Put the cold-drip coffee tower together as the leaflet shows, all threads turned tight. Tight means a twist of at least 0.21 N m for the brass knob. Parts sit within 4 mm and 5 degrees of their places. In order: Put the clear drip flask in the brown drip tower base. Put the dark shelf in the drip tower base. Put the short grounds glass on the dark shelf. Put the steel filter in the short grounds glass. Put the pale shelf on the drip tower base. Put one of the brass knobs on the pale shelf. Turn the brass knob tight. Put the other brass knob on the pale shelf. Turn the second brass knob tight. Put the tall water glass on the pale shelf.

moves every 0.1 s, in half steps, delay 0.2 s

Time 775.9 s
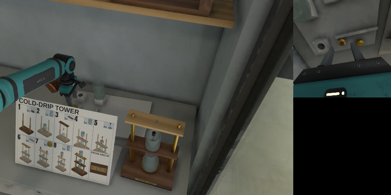C543 R416708464500600500481500402052

R500498500
hold
hold
R500498498
R502498498
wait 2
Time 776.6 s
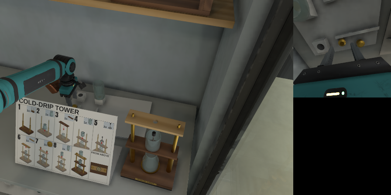C543 R416709464500600500481500402052

hold
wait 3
R500514498
R502528498
R502542498
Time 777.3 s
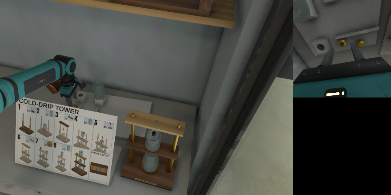C543 R416709464500600500481500402052

R502544500
R500538498
R500528498
hold
